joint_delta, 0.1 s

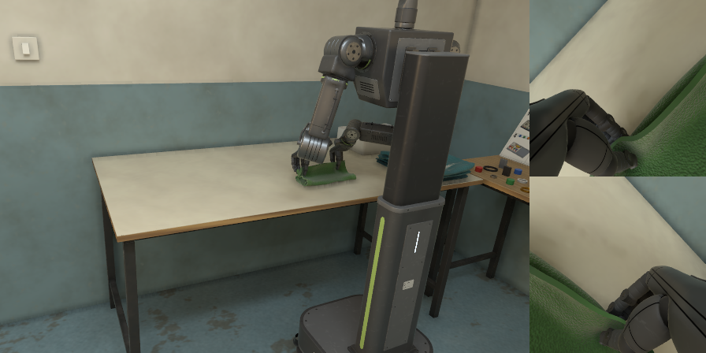R joints 0 12 -41 99 -13 -67 46, 394 -53 35, -9 0 -100, 100 0 -9, 7, tips 12 23 104, 20 42 105, 5 42 106, -11 40 103, -23 40 92. L joints -6 18 -32 104 -7 -64 38, 386 117 33, -10 0 -99, -99 2 10, 6, tips 13 -23 105, 19 -40 105, 4 -41 107, -11 -39 102, -23 -40 92. Torso joints 870. Base. Camera -1074 1058 658, 83 -43 -36, -44 -89 6

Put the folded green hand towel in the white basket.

R467517493588454478510494t503527490i496486493m499492495r501498499l500500500 L478531498579489503501495t502471490i497515493m500510495r500500500l500500500
